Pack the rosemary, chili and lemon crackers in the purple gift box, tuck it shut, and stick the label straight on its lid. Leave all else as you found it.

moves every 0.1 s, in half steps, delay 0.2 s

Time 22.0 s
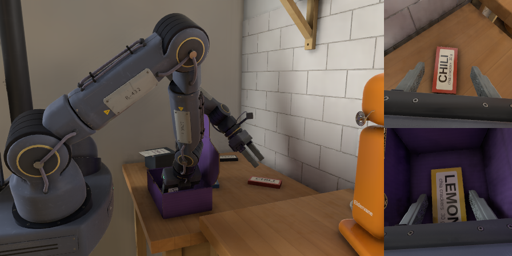C511 R485600471480580557594500534070e494487396 L561583502562573472459500409078e464489515

hold
hold
L497496497
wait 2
L497498500
hold
R497496500 L499502499
R496482499 L508524494
R494462497 L518548492
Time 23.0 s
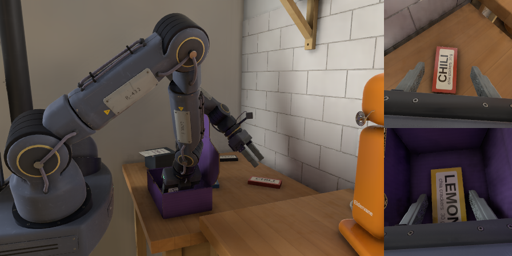C511 R485600471480580557594500534070e494487396 L560583502562573472459500409078e464488515

R493434496 L521562492500502500500
R490410493 L520560491
R487400482500502500500 L512548493
R489408465500504500500 L507532496501500499472
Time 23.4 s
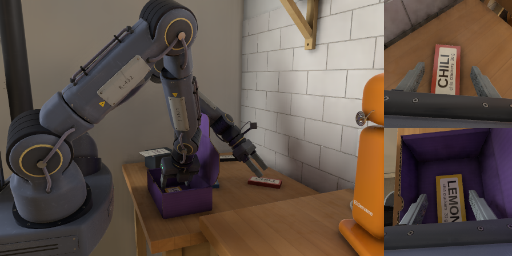C511 R484588471480580557594500534070e488479396 L565594500562573471458499409078e469496515

R494424439503510500500 L501516496
R497446418504512501500 L500502497
R505454409506514503500
R514456409504514501500
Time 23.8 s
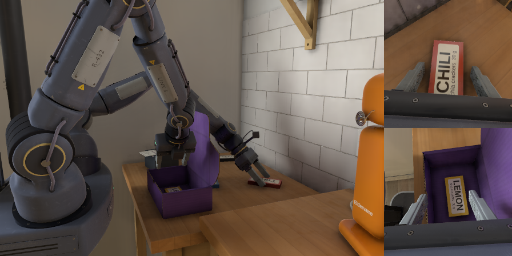C511 R482570461483579559596499529070e470463386 L566600500562573471458500409074e472504516

R520454409504514501500
R525454409504514501500 L497498500500500500494
R528454408504514501500
R523458417503512503500
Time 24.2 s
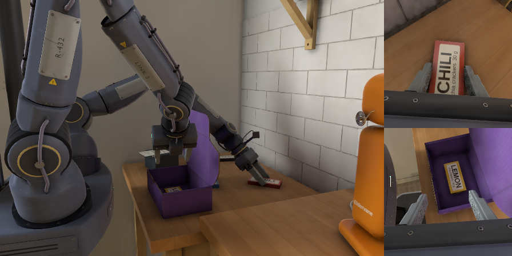C511 R487558438490576565599499516070e451457366 L566600500562573471458500409053e472504516

R516466436501510501500
R510478457500506500500
R504488479500502500500
hold
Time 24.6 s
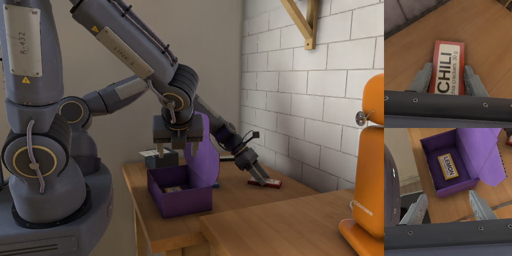C511 R490551424494574567600500509070e440455360 L566600500562573471458500409053e472504516

R497500500500500500500
R497500500
L499496499
L499478499
L497454500
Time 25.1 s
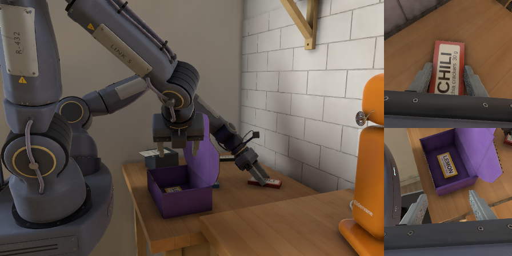C511 R490551423494574567600500509070e440455359 L566600500562573471458500409053e472504516

L486428503500502500500
L475408509500506500500
L464402513500510500500
L454406517500512500500
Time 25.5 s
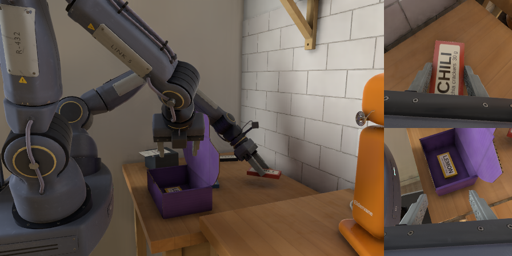C511 R491551423494574567600500509070e440455359 L564586500562573470456500410053e467492514

L448410517499514501500
L447410513499514501500
L441410510500514500500e438446508
L437416506500514500500e435450508
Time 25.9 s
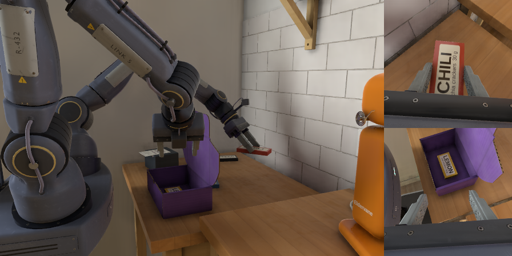C511 R490551423494574567600500509070e440455359 L555568504559573465449500414053e459481515

L432418502500514500500
L429422497501514501500
L423422494501514501500
L422426490499514501500
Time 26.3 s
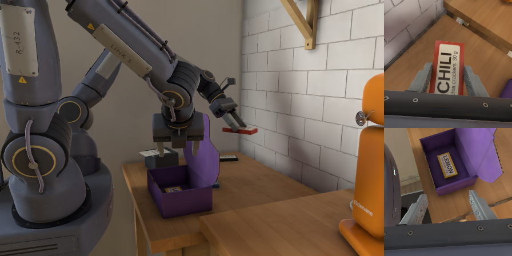C511 R490551423494574567600500509070e440455359 L539547505555573459439501420053e439467515

L419430487499516501500
L417438483500516500500
L413440479500514500500
L410446473499514501500
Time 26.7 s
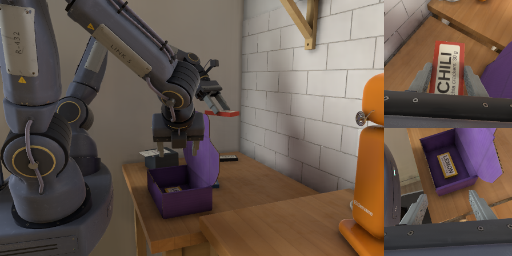C511 R491551423494574567600500509070e440455359 L522532502550573453431500427053e422459514

L406452469499514501500
L407462465500514500500
L404474457500516500500
L408490452501516501500
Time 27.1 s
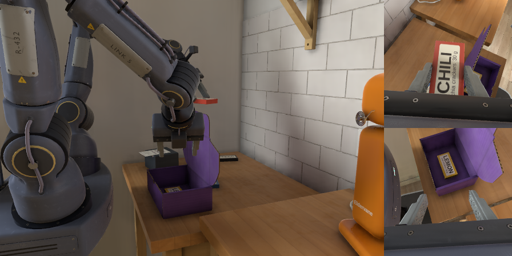C511 R490551423494574567600500509070e440455359 L504523497546573449425500433053e407456512

L413514446501516501500
L425536443499516501500
L444562442499514501500
L467578450500514500500
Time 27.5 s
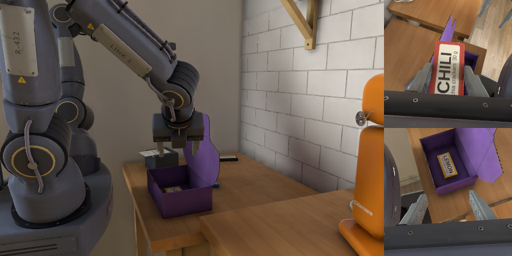C511 R490551423494574567600500509070e440455360 L485523486539573444418500443053e390455510

L486588457500514500500
L499596463500514500500
L512598470500514500500
L518596475500514500500
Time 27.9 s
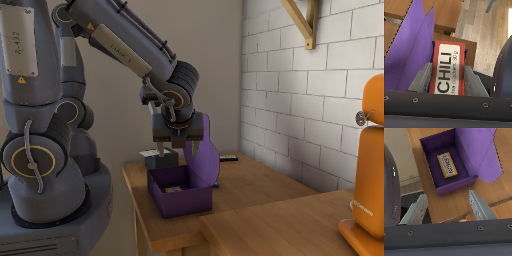C511 R490551423494574567600500509070e440455360 L479541475533573440412500452053e392455511

L522596477500514500500
L523594478501512499500
L519596480501510499500
L514598485500508500500
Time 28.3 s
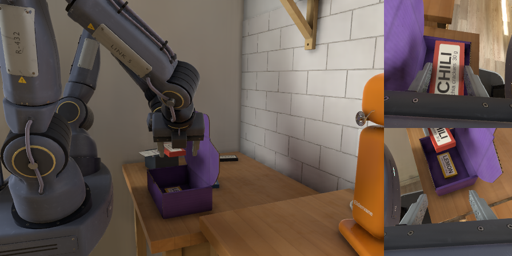C511 R491551423494574567600500509070e440455359 L484566469525573436407500463053e424460514

L505596494
L500590500
L497568500
L497542500
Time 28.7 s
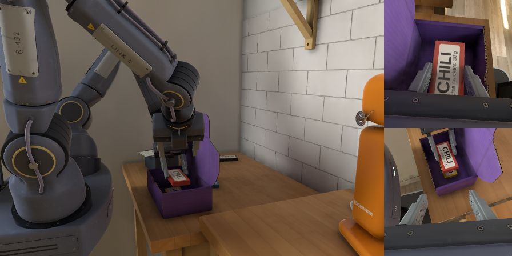C511 R491551423494574567600500509070e440455359 L486585467522573435406499466053e441470519

L499526499
L500520500501500499517
L500510500
L499502501500500500500
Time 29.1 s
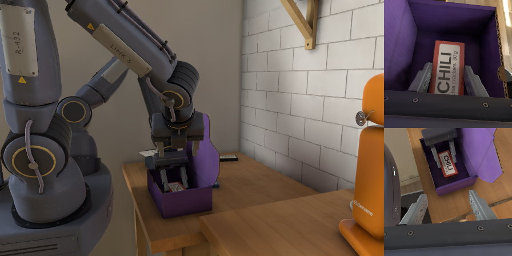C511 R490551423494574567600500509070e440455359 L486595467523573436406500466053e449481526

hold
hold
hold
hold
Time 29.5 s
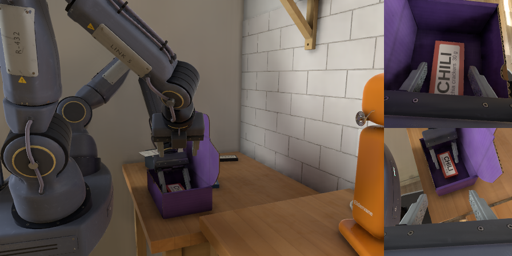C511 R490551423494574567600500509070e440455359 L486595467523573436406500466070e450481527

hold
L496482499
L493460499
L490430496
L486412500500498500500
L478420526500490500500
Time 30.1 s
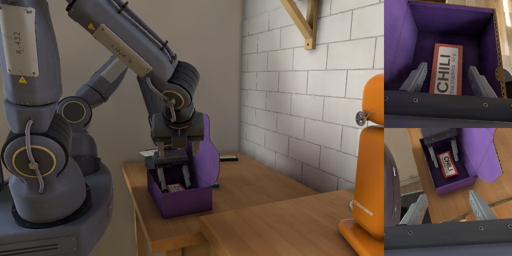C511 R491551423494574567600500509070e440455359 L486591467523573436406500466070e447477524

L472438556501482501503
L467464582501474501500
L465482596501468501504
L467492603503466503500
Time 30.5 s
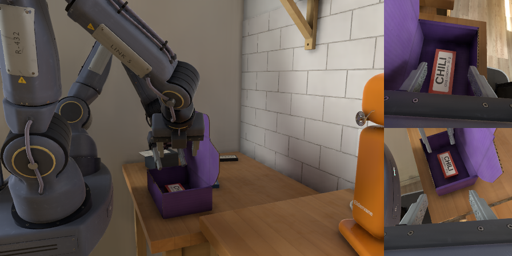C511 R490551423494574567600500509070e440455359 L482575473528574438409500459070e428463518

L472494600503466503500
L481496605503466503500
L488500607503468503503
L499504609503468503500
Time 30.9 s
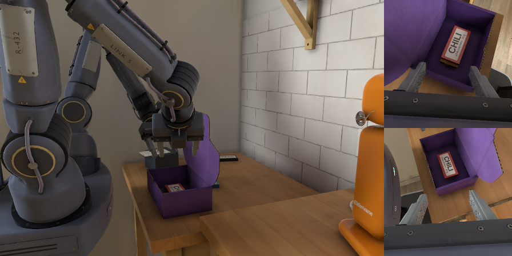C511 R490551423494574567600500509070e440455360 L475572495541575448422500437074e414459519

L513506606503468503500
L530514602503466503500
L547520596503466503500
L562524586503466503500
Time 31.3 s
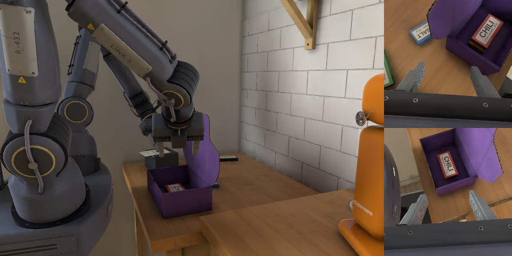C511 R490551423494574567600500509070e440455359 L476573522552577463443499418077e414461522

L572526575503466503500
L573526571503468503500
L569526570503468503500
L551520553501476501500
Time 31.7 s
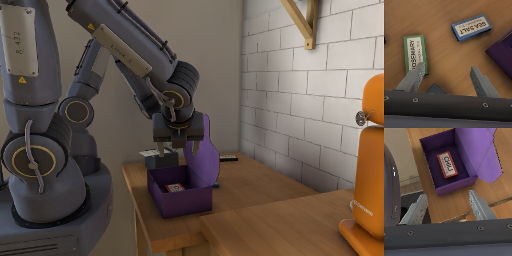C511 R491551423494574567600500509070e440455359 L491579541558579478466499406077e426467528

L534512537501482501500
L515504516
L503500503501498499500
hold
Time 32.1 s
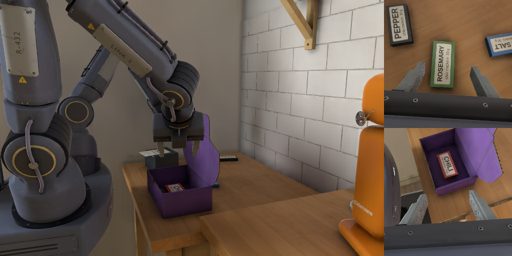C511 R491551423494574567600500509070e440455359 L500583551559580488481499402077e432471529

hold
hold
hold
L514512497
L531528493
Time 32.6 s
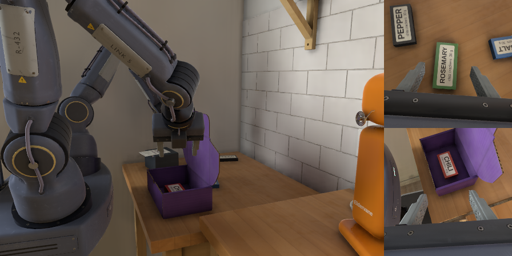C511 R490551423494574567600500509070e440455359 L501583552559580489481500402077e432471530

L546542491
L552552491
L541550494
L523542496
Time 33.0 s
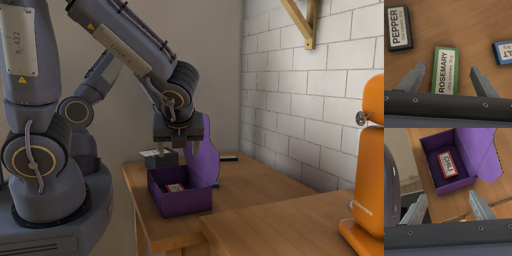C511 R490551423494574567600500509070e440455359 L507589551559580489481500402077e438476532

L511532497
L506522497
L501510499500498500500
L499502499
